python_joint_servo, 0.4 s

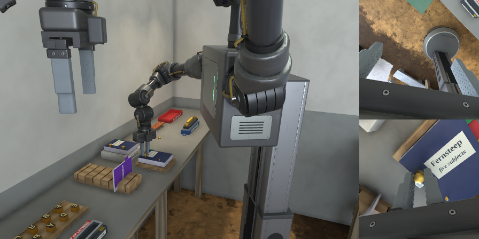R joints 69 61 -102 116 -66 -22 -163, 371 -389 76, 0 0 -100, -83 -56 0, 17. L joints -14 143 25 99 -81 51 122, 426 444 573, 0 0 -100, 0 -100 0, 110. Torso joints 900. Base. Camera 307 857 668, -8 -95 -31, -100 8 2
right.servo_j([1.210, 1.062, -1.783, 2.017, -1.155, -0.382, -2.845])
right.gripper.move(0.017)
left.servo_j([-0.250, 2.504, 0.432, 1.724, -1.409, 0.882, 2.136])
left.gripper.move(0.110)
torso.move(0.900)
base.move(0.000, 0.000, 0.000)

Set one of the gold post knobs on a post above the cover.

right.servo_j([1.187, 1.053, -1.786, 1.992, -1.129, -0.392, -2.867])
right.gripper.move(0.000)
